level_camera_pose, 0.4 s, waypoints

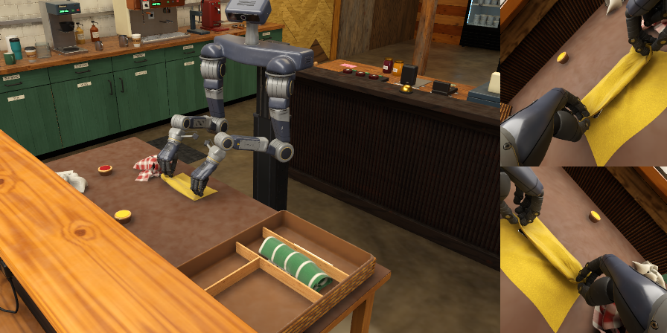R -355 933 1819, 0 100 0, -49 0 -87, 0, tips 17 47 121, 26 61 126, 5 50 120, -10 42 59, -22 40 53. L -207 943 1677, 1 100 0, 83 0 56, 3, tips 16 -43 122, 21 -60 125, 4 -61 124, -14 -62 123, -30 -64 111. Base. Camera 964, 0 44 90, 100 0 0
R411733705500600500451500413000t500500500i500500500m500500500r500500500l500500500 L448736669501600500583500556003t500500500i500500500m500500500r500500500l500500500 B500500500

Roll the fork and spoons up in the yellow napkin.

R413733706500600500451500413058t498464504i498520500m502542504r500500505l500500506 L449735670500600500583500556053t499530502i500479500m500480500r501481499l502482498
